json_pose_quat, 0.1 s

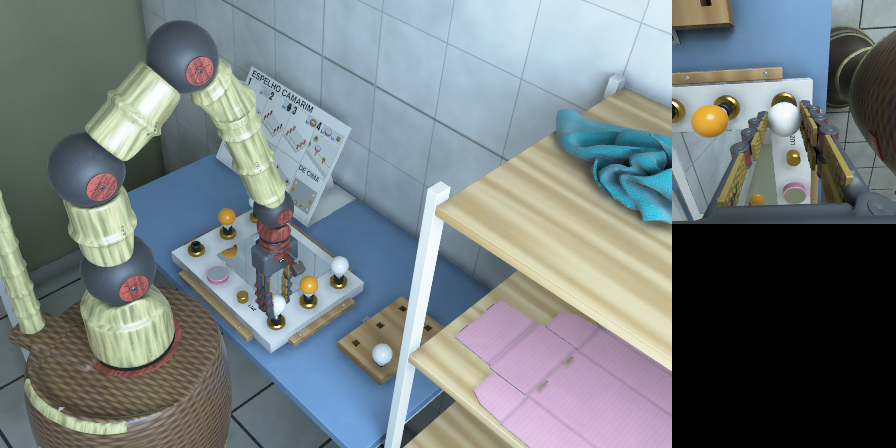R 325 -158 109, 0 -1 -100, -91 41 0, 42. Base. Camera -645 -665 1307, 70 27 -66, 40 -92 5
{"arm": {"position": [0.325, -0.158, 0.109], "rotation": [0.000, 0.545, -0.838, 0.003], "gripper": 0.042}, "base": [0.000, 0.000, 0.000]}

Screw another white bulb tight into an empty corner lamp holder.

{"arm": {"position": [0.325, -0.158, 0.108], "rotation": [-0.003, 0.310, -0.951, 0.002], "gripper": 0.039}}
